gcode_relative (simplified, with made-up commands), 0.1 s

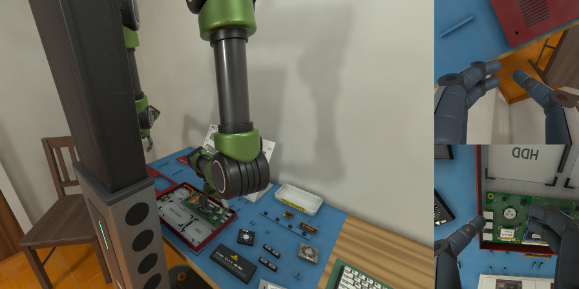R 188 -100 67, 0 0 -100, -20 98 0, 53, tips 0 -36 146, 12 35 147, -12 35 147. L 264 561 107, 0 0 -100, -87 50 0, 15, tips 0 16 146, 12 -16 147, -12 -16 146. Base. Camera -275 -534 652, 67 61 -41, 67 -74 0

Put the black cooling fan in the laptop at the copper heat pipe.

T1 G91 G1 X2.5 Y-12.9 Z0.2 A0.2 B-0.1 C-6.9 S53.7
T2 G91 G1 X0.0 Y0.0 Z0.0 A0.0 B0.0 C0.0 S15.1
